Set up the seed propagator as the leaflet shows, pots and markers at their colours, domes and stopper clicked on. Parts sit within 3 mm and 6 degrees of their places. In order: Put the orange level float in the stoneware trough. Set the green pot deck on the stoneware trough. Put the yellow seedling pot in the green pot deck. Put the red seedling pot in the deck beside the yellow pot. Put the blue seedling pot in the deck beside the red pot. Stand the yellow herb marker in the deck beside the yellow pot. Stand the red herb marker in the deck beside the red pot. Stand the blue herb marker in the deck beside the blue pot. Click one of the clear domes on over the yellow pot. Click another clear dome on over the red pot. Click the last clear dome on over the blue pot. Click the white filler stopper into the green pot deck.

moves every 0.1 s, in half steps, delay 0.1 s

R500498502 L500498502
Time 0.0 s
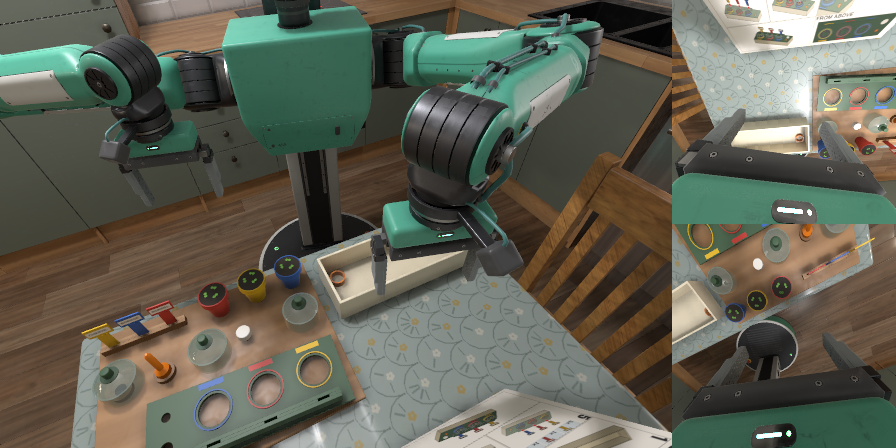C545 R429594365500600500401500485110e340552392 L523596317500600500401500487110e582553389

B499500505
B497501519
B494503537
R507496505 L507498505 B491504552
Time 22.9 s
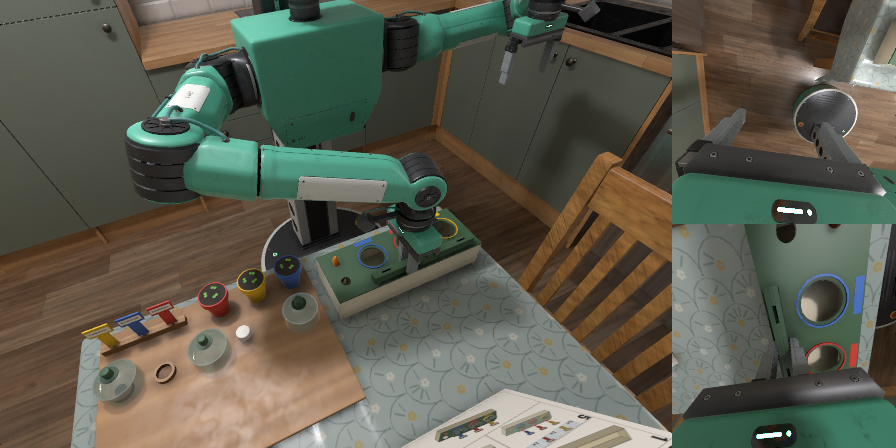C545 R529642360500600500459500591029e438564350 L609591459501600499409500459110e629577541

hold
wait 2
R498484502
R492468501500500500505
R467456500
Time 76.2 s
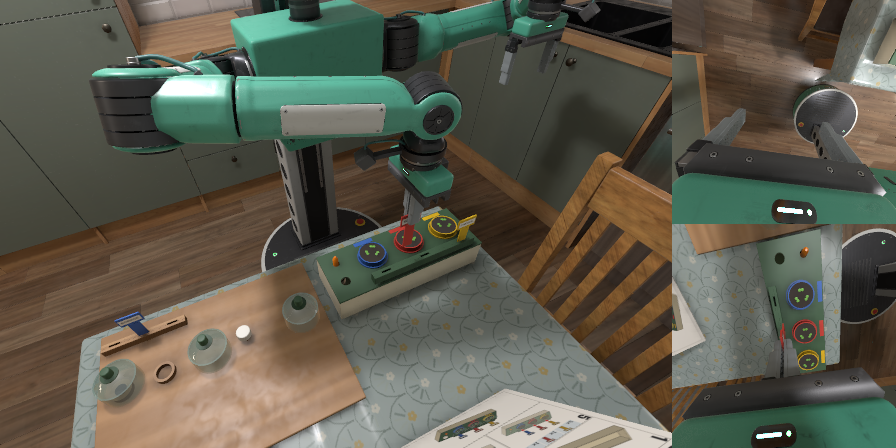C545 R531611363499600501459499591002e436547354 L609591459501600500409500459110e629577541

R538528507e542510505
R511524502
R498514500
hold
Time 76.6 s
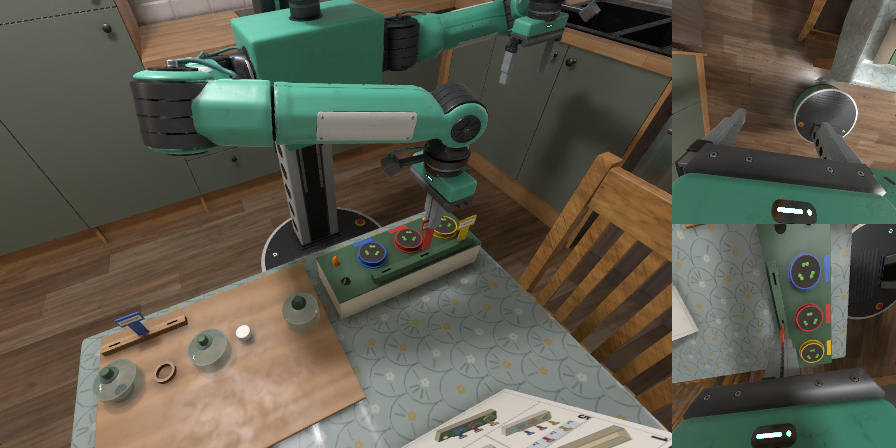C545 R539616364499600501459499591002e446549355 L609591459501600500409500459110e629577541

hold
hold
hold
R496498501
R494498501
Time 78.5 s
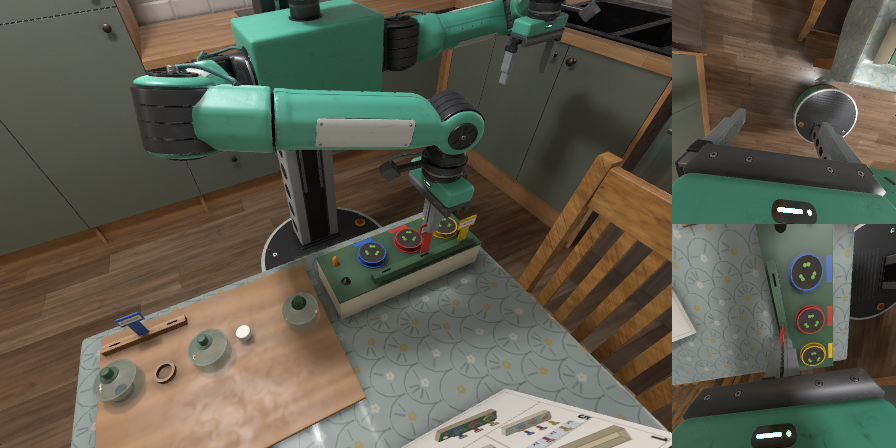C545 R538618364500600501459499591002e446550354 L609591459501600499409500459110e629577541

R500504500
R500506500
R498506500
R498508500
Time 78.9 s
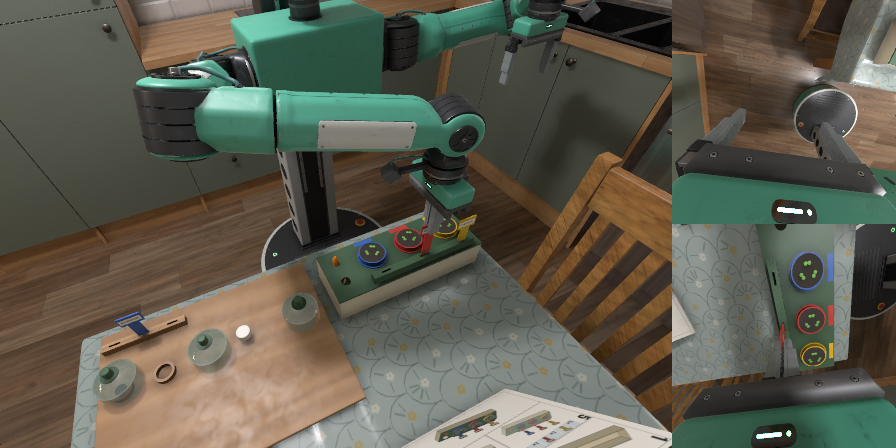C545 R539620364500600501459499591002e446551354 L609591459501600499409500459110e629577541

R496508501
R496508501
R498508500
R498510500
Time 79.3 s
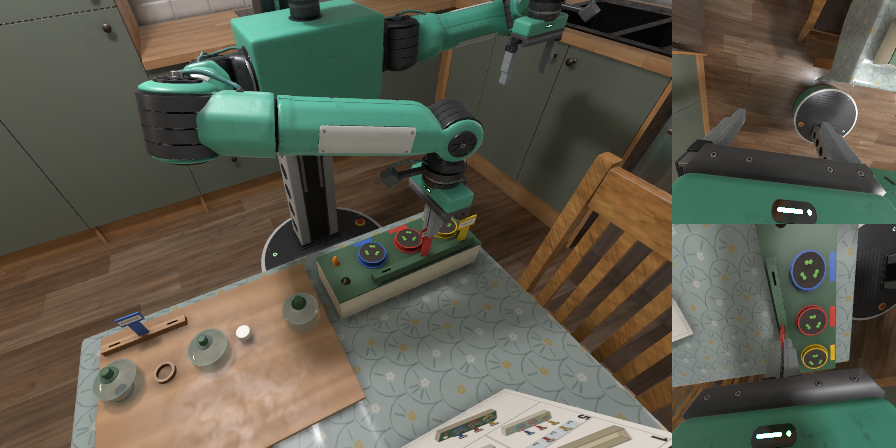C545 R539622364500600501459499591002e446552354 L609591459501600499409500459110e629577541

R498510502
R496508503
R496508501
R498508500
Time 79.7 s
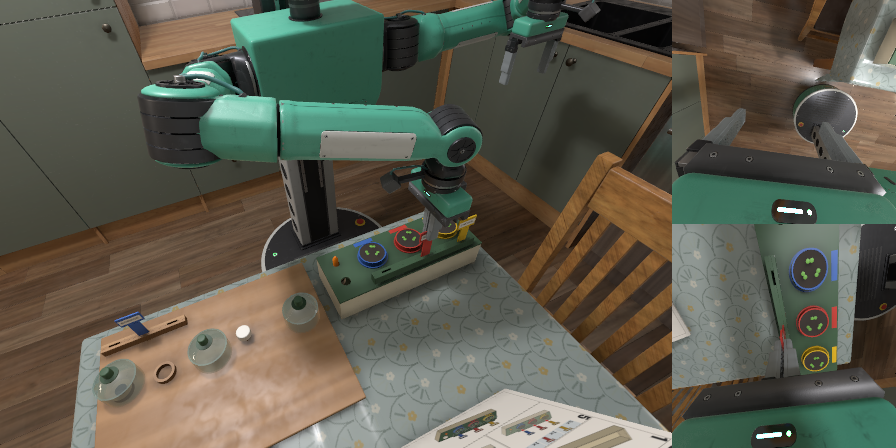C545 R539624364499600501459499591002e447553354 L609591459501600499409500459110e629577541

R498506500
hold
hold
hold
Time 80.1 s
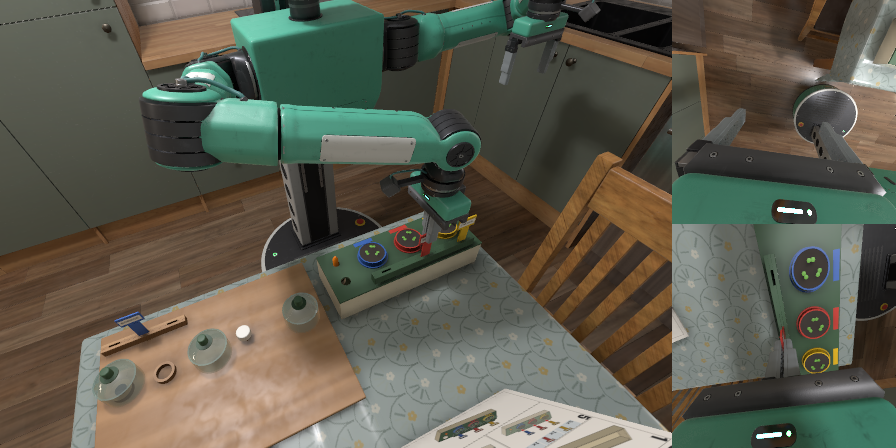C545 R539626364500600501459499591002e447554354 L609591459501600499409500459110e629577541

R498498500500500500514
hold
hold
hold
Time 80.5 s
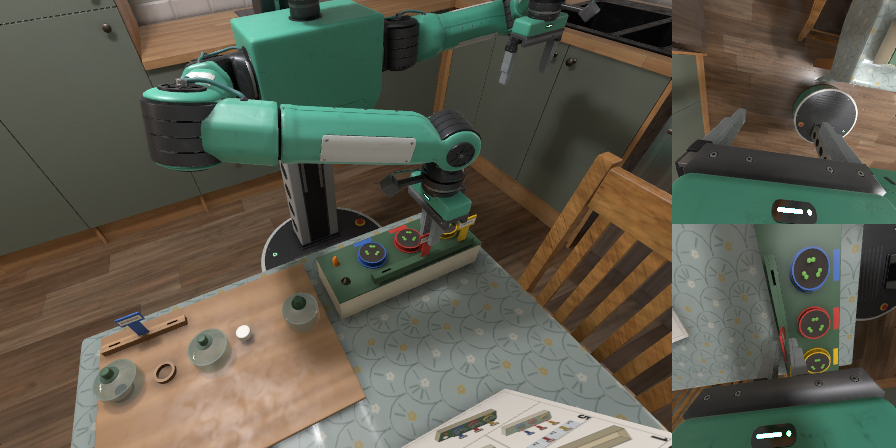C545 R539626364499600501459499591016e447554354 L609591459501600499409500459110e629577541

hold
hold
R496482501
R490466500
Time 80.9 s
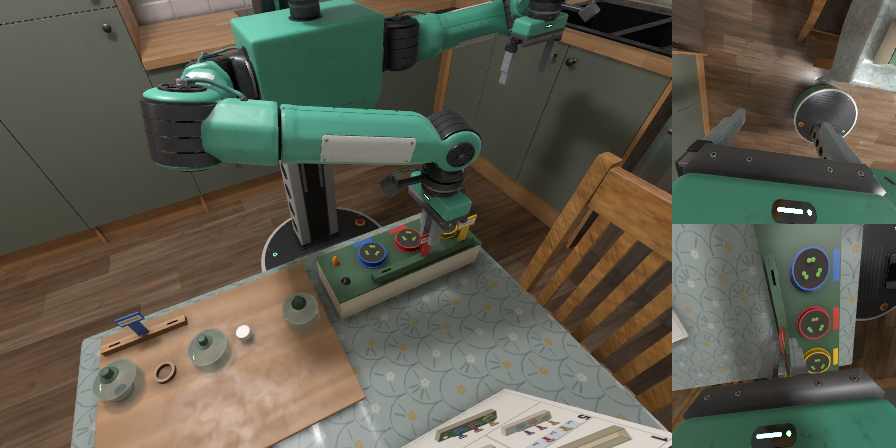C545 R539625364499600501459499591016e447554354 L609591459501600499409500459110e629577541

R462456495
R429458489
R403474481500500498500
R392492479e399494494
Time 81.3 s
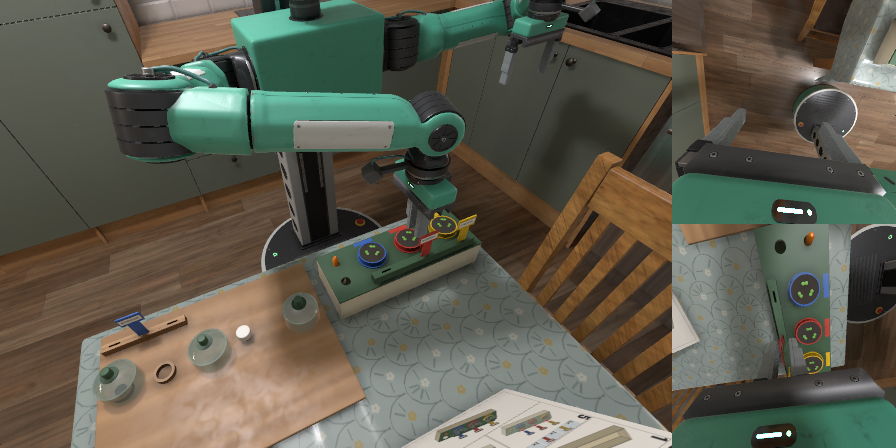C545 R529617362500600501459499591016e438550353 L609591459500600499409500459110e629577541

R390500477e398500498
R392500479e399506502
R392502479e398508508
R391504479500500502503
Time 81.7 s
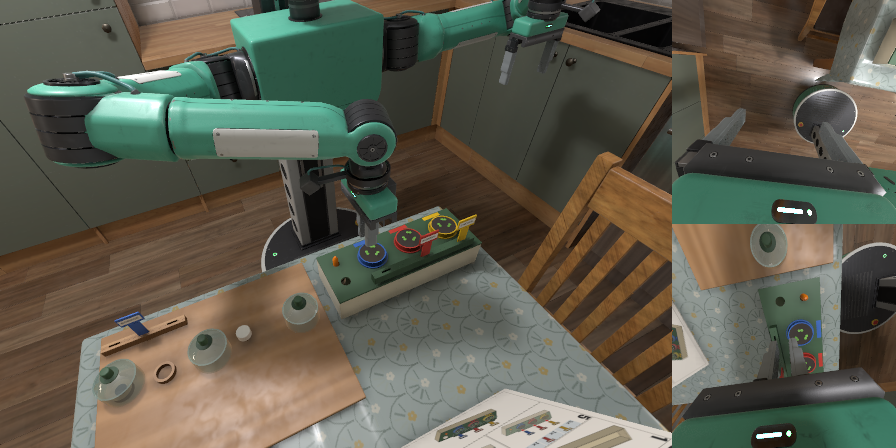C545 R506617357501600501459500591016e415550352 L609591459500600499409500459110e629577541

R390502477
R390502477
R390504477e398518531
R391504479e401518536
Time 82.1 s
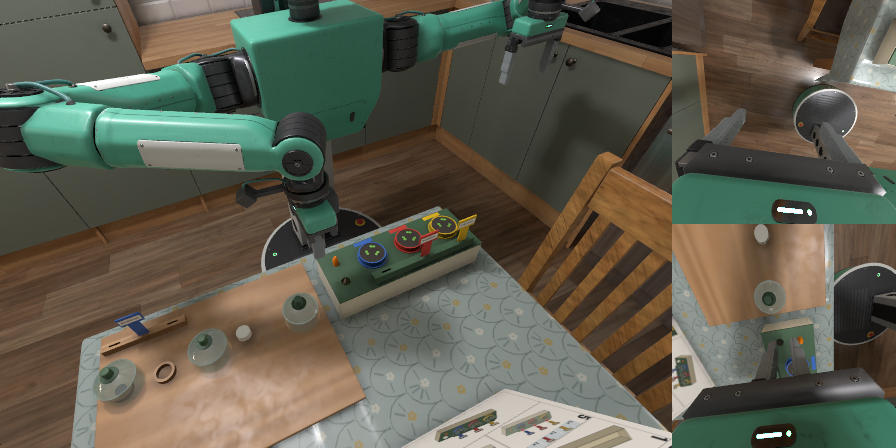C545 R482618351500600501459500591019e392553357 L608591459500600499409500459110e629577541

R392502479e402520542
R392502479
R392504479
R390502477
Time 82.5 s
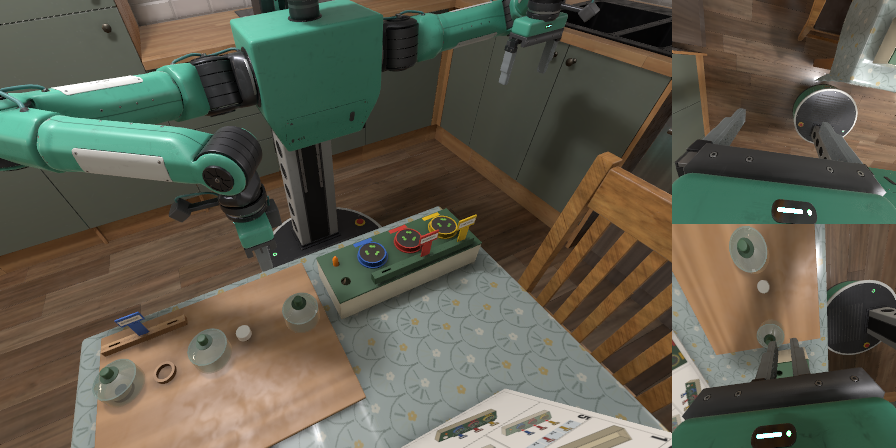C545 R459619346500600501459500591019e370558366 L608591459500600500409500459110e629577541

R390502477
R392502479500502500503
R392504479
R392504479
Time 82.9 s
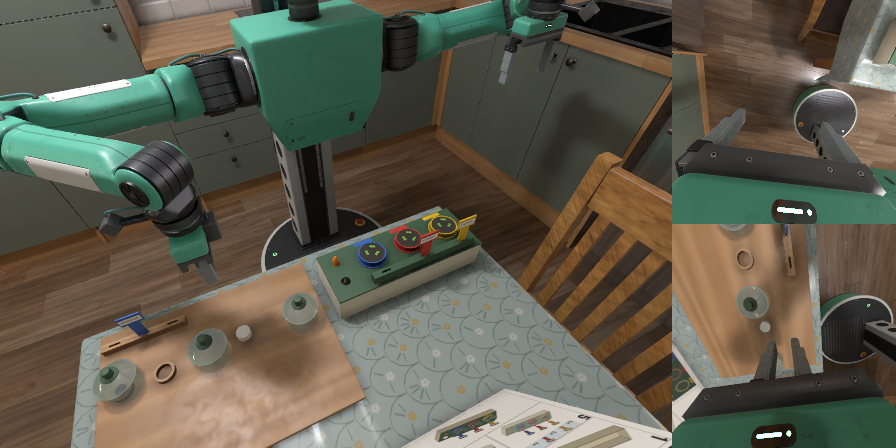C545 R436619341501600500459500591022e352566379 L608590459501600499409500459110e629577541

R392504479
R392502479498500500500
R392506479
R397512480
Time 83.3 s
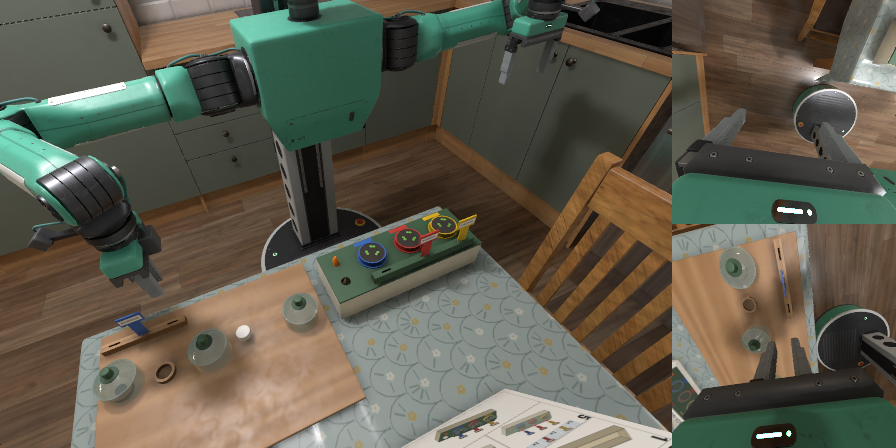C545 R413620336501600500459501591022e340574392 L608590459501600500409500459110e629577541

R414526483
R437536487
R466534494
R490524500
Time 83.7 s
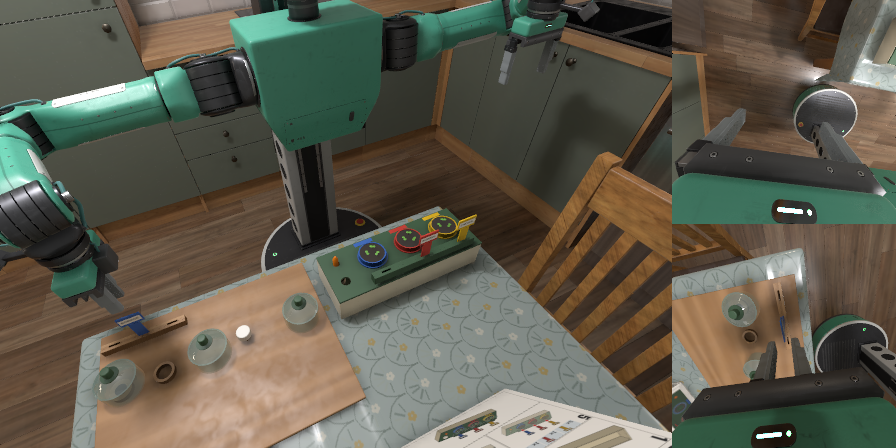C545 R396627332501600500459500591022e334580403 L608590459501600500409500459110e629577540

R498512502
R500506502
hold
hold
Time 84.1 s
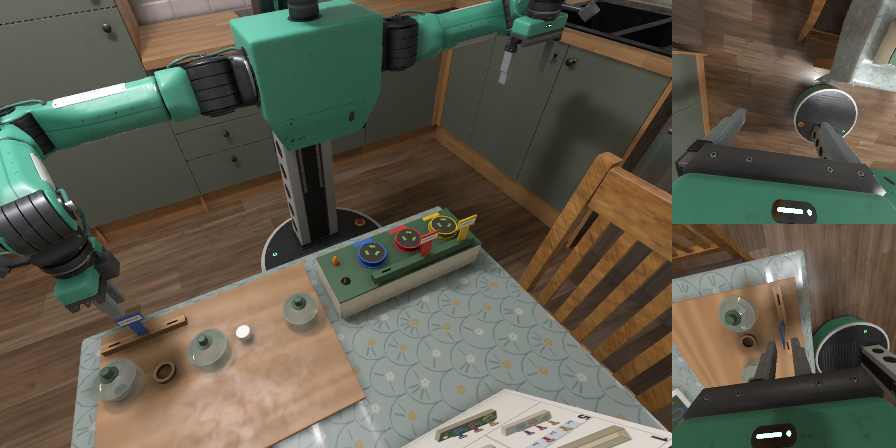C545 R396630332500600500459500591022e334580403 L608590459501600500409500459110e629577540

hold
hold
hold
R502498502
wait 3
R498508502
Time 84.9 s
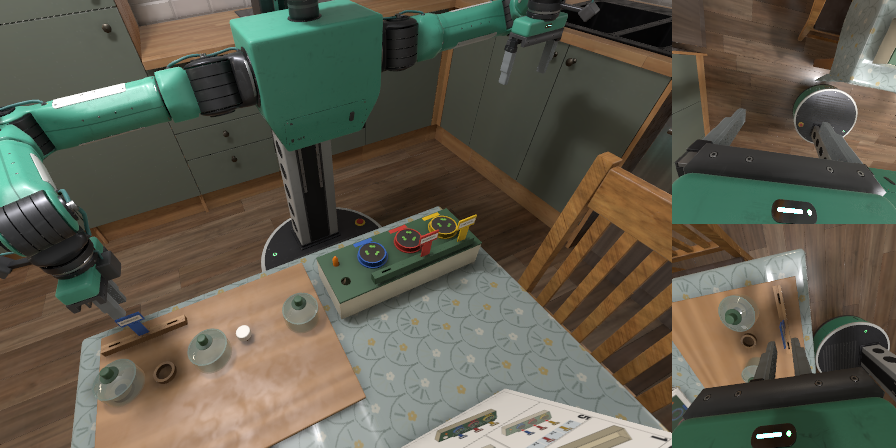C545 R396630332500600500459500591022e334580403 L608590459501600500409500459110e629577540

R498520502
R500532502500498500500
R500538500
R500532500500498500500
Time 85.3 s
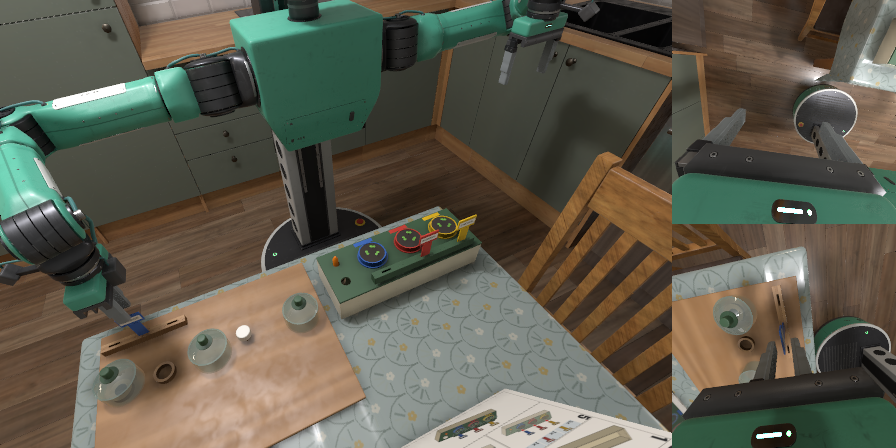C545 R396635332500600500459500591022e334580403 L608590459501600500409500459110e629577540

R500520502500498500497
R500512502500500500500
hold
hold
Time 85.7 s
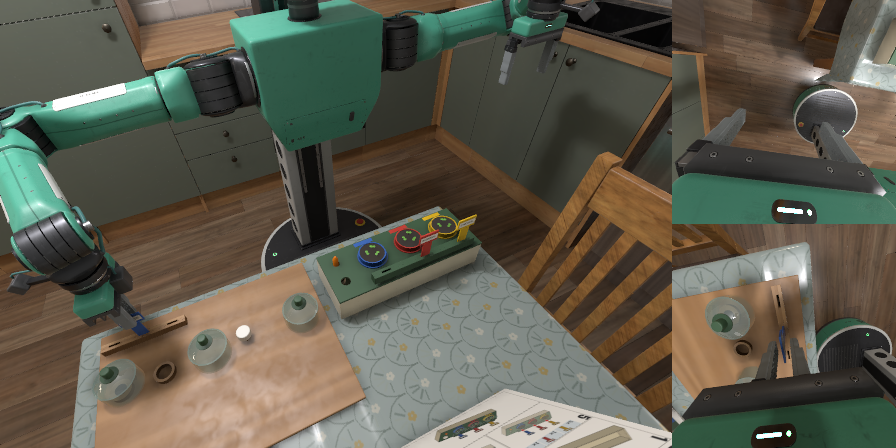C545 R396640332500600500458500591019e334580402 L608590459501600500409500459110e629577540

R500498502500500500481
hold
hold
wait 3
R498484500
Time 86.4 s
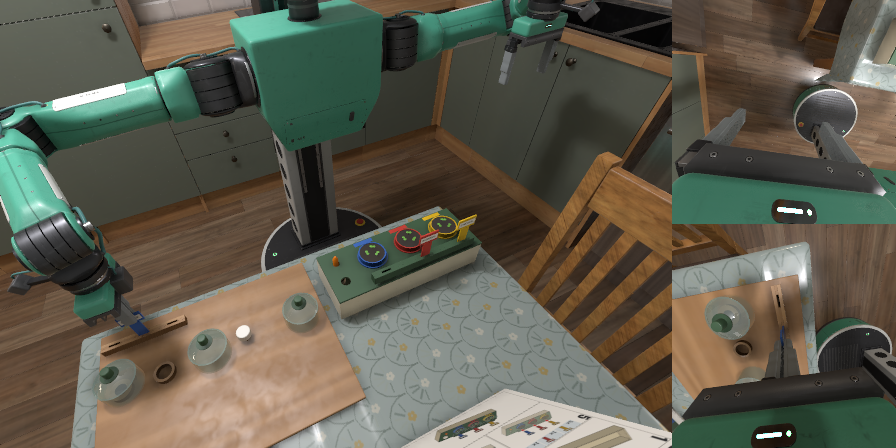C545 R396640332500600500458500591002e334580402 L608590459501600500409500459110e629577540

R502468502
R521448506
R545436510
R570446514
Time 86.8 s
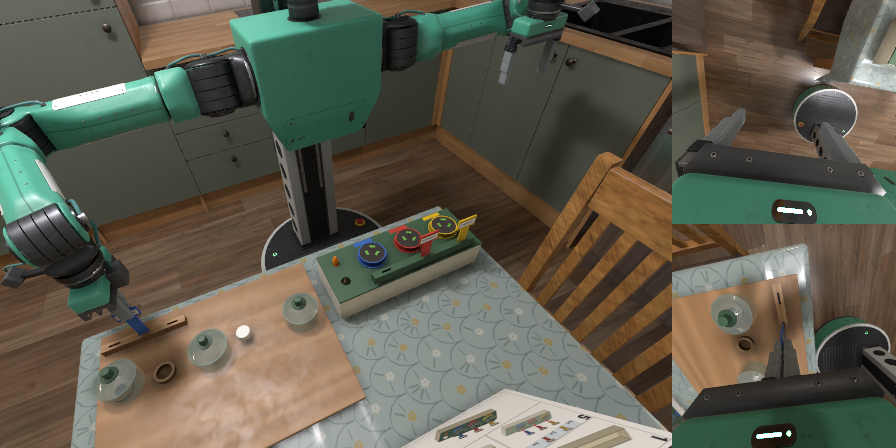C545 R398633332500600500458500591002e335580402 L608590459501600500409500459110e629577540

R590462516
R601474518
R601480520
R601482520e550470438
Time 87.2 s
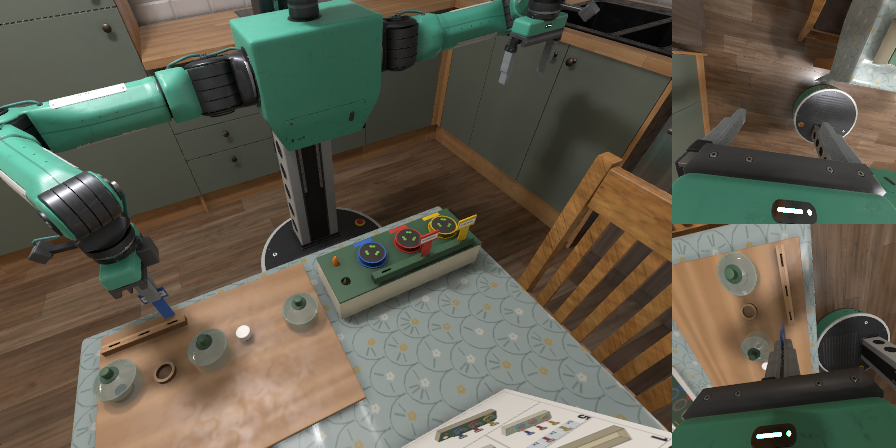C545 R416625335500600500458500591002e341576391 L608590459501600500409500459110e629577540

R601482520e556466437
R601480520e560466438
R601482520
R601482520
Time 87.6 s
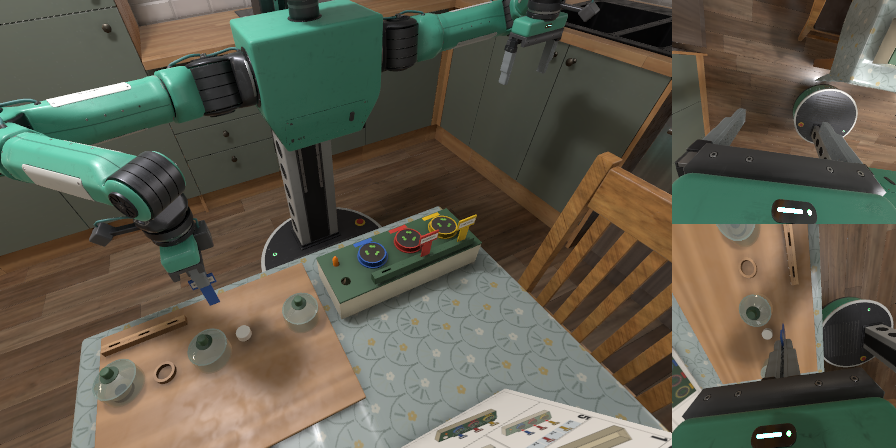C545 R438621339500600500458500591002e353569378 L608590459501600500409500459110e629577540

R601482518
R599480519
R599480521e586472450
R599482521e589468455
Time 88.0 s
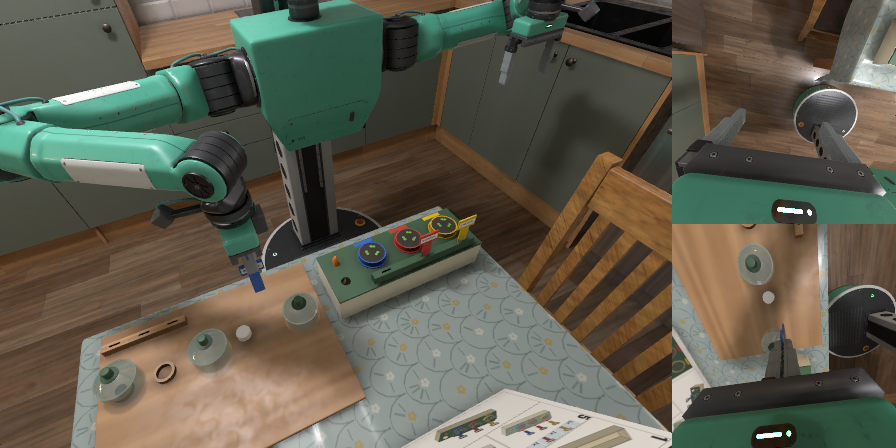C545 R463617344500600501458499591002e373562363 L608591459501600500409500459110e629577541

R601482520
R601482518
R599482519
R599480519
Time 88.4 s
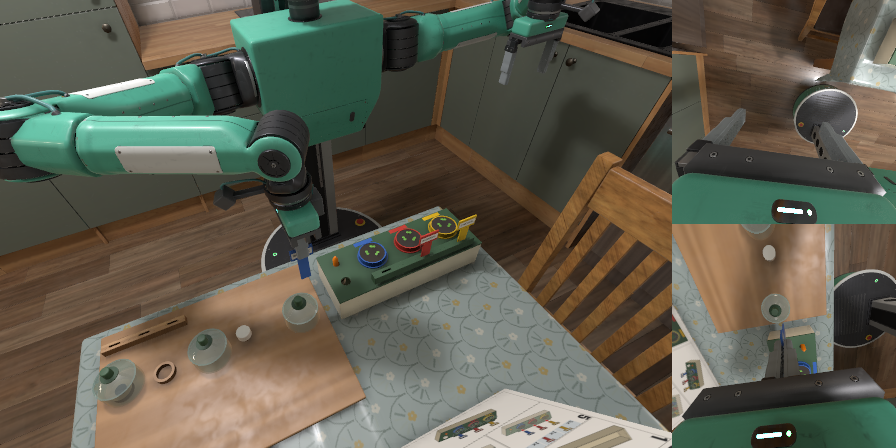C545 R482614348500600501458499591002e389557357 L608591459501600500409500459110e629577541

R599482521e598478480
R599486521e601478486
R597490519
R582506516
